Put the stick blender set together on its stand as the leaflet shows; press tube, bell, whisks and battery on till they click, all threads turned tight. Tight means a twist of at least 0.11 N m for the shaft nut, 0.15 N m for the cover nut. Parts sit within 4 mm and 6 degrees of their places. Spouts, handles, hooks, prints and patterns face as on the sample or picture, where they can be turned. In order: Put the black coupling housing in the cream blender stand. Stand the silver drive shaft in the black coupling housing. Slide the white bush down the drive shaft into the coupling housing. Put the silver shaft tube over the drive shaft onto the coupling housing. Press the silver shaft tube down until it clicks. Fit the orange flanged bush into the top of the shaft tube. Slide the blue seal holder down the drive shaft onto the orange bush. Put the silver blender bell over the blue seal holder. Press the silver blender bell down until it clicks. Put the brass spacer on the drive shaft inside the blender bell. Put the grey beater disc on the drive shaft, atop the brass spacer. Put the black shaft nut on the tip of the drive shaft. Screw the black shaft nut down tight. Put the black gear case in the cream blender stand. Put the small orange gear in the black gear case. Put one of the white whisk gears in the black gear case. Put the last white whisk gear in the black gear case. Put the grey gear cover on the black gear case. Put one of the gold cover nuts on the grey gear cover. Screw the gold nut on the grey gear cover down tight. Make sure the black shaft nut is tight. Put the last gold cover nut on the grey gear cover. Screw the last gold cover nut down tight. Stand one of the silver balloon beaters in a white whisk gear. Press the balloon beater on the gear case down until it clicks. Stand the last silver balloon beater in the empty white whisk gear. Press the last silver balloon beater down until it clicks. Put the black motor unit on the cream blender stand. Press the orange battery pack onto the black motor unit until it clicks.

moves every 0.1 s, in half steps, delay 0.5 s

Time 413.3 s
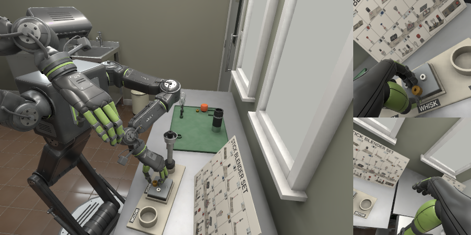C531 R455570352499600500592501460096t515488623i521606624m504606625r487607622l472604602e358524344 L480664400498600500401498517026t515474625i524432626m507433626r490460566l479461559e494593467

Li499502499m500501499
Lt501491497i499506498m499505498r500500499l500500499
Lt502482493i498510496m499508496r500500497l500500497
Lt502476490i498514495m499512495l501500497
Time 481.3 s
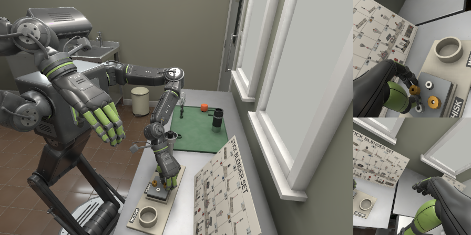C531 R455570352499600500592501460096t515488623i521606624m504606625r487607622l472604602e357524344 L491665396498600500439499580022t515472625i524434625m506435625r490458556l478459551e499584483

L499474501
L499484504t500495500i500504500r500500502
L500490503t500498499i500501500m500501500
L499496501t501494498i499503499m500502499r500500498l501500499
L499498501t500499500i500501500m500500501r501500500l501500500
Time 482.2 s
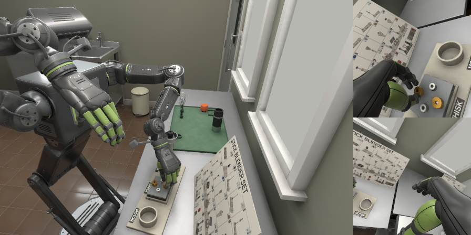C531 R455570352499600500592501460096t515488623i521606624m504606625r487607622l472604602e357525344 L491660396498600500439499579014t515467624i524438625m506438625r490460566l478461559e499581484

Li500502499m500501499
Lt501493498i500504498m500503498r500500498l500500499
Lt500499500i500501500m500502500r500499500l501500500
Lr500500501
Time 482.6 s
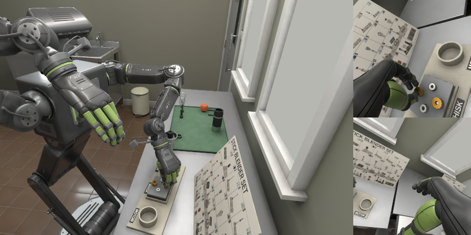C531 R455570352499600500592501460096t515488623i521606624m504606625r487607622l472604602e357525344 L491660396498600500439499579007t515463624i523442626m506441625r490460566l479461559e499581484

Lt499503501r500500501l500500501
hold
Lt500501500
L499498501500498500500
L499498501500486500500
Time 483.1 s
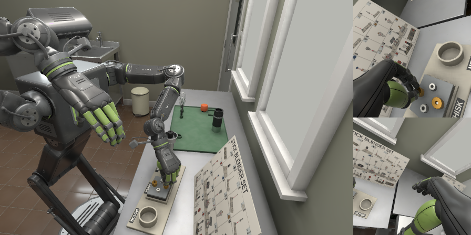C531 R455570352499600500592501460096t515488623i521606624m504606625r487607622l472604602e357525344 L491660396498600500439499579002t515461624i524444625m506444625r490460566l479461559e499581484

L497500503500466500500
L497500503500438500500e494518458
L499498501500414500500
L500498500500402500500e480520421
L499500501500398500500
L499498501501398499500
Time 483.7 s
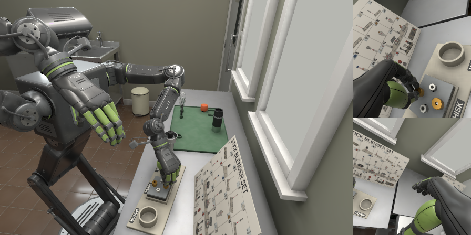C531 R455570352499600500592501460096t515488623i521606624m504606625r487607622l472604602e357524344 L491660396498600500433499574003t515462624i524444626m506444625r490460566l478461560e499582482

L499496501501398499500e464536425
L499498501501398499500e462550436
L500498503500400500500
L499500504500400500500e462534448
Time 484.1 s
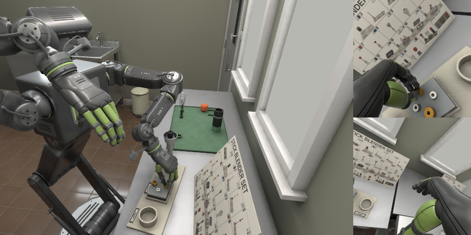C531 R455570352499600500592501460096t515488623i521606624m504606625r487607622l472604602e357524344 L491660396498600499402498519003t515462624i524444626m506444625r490460566l478461560e495587467

L500498503501406499500e464500448
L499498501500428500500e474484460
L500498503500456500500
L500508503500492500500
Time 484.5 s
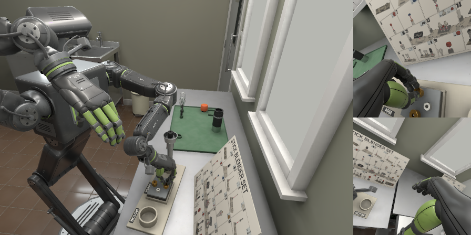C531 R455570352499600500592501460096t515488623i521606624m504606625r487607622l472604602e358524344 L491660396499600499416499445003t515462624i524444626m506444625r490460566l478461560e487598453

L499516504500526500500
L499512504499562499500e520500528
L500512503499590501500e530510547
L499512501500600503500m500497502e533514555
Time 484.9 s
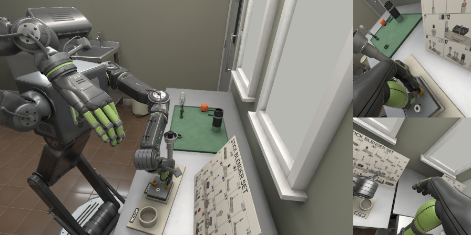C531 R455570352499600500592501460096t515488623i521606624m504606625r487607622l472604602e358524344 L491660396499600500463500407003t515462624i524444626m506444625r490460566l478461560e482597445

L499510501500602500500t499500500
L499510501500604500500m501496503
L497512503501606501500
L497512503501606501500t499499500m501495503
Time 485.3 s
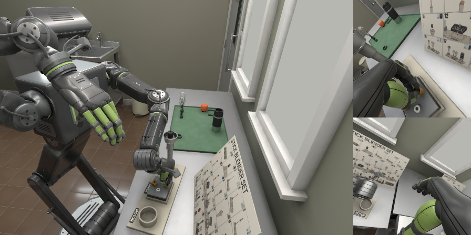C531 R455569352499600500592501460096t515488623i521606624m504606625r487607622l472604602e358524344 L491661396500600500439500421002t516462624i523444626m506446624r490460566l478461560e485597451

L496512504499604501500t498499500i501499500
L496512504499604501500m501494504
L496512504501600501500e517480576
L496510504500576500500m501493504e510478552
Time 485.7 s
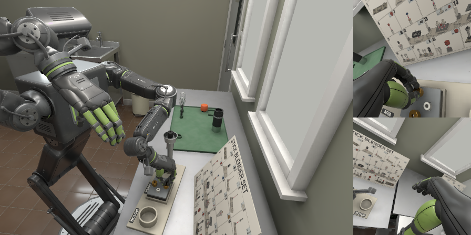C531 R455570352499600500592501460096t515488623i521606624m504606625r487607622l472604602e358524344 L492661396499600500401499484002t516463624i523445625m506446624r490460566l478461560e493594464

L496510504500546500500e504492530
L496500504500510500500m501492504e501500510
L496492504500476500500i499500500m501491504e499500487
L497492503500440500500e493514459
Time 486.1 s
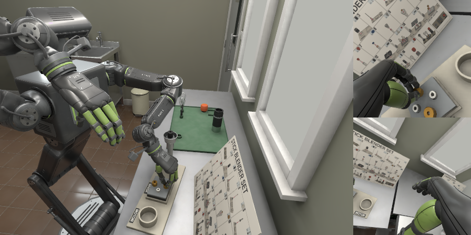C531 R455569352499600500592501460096t515488623i521606624m504606625r487607622l472604602e358524344 L491661396498600500418499557002t515462624i524444625m506446624r490460566l478461560e498589481

L499494501500414500500t501501500e487522436
L496498501500402500500m499503499
L496498501500400500500m499505498e474526418
L496496501501400499500m499505497e469514415
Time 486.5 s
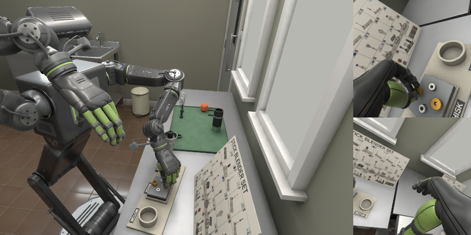C531 R455570352499600500592501460096t515488623i521606624m504606625r487607622l472604602e358524344 L491661396498600500433499574002t514462624i524444625m507445625r490460566l478461560e499587483

L499496501501398499500m500503498
L499498501501398499500
L500500503501398499500
L500498503501400499500e460520444
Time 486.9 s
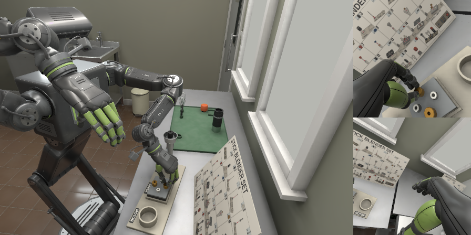C531 R455570352499600500592501460096t515488623i521606624m504606625r487607622l472604602e357524344 L491661396498600500402498519005t515462624i523444625m507440627r490460566l478461560e495592469

L500498503500406500500e466490444
L499496501499428499500e476480459
L500498503499456499500
L501508504500492500500e494496492
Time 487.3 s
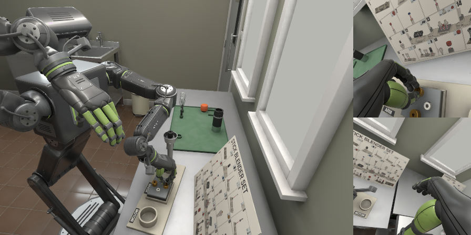C531 R455570352499600500592501460096t515488623i521606624m504606625r487607622l472604602e358524344 L491660396498600500416499445004t515462624i523444625m507444625r490460566l478461560e487599454

L500516503500526500500e503500503
L499512501500562500500e516508524
L497512503499588501500t500499500m500498501e528516545
L499510504499600501500t500495498i500503499m500500501r500500499l500500499e536512558
